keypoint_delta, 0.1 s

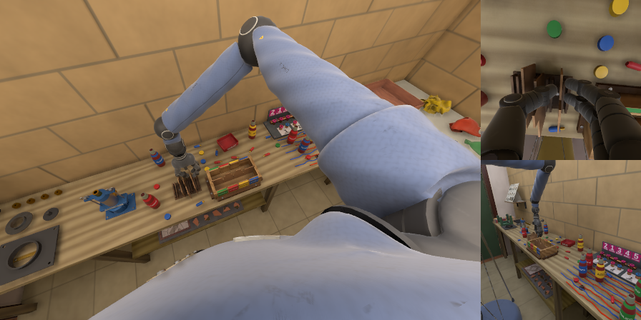R -279 839 448, 0 100 0, 91 0 42, 12, tips 0 -18 176, 15 17 178, -15 16 178. Base. Head -15 57. Camera 1730, 0 84 54, 100 0 0

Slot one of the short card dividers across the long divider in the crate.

R500500500505500502495500498t500504500i500495500m500495500
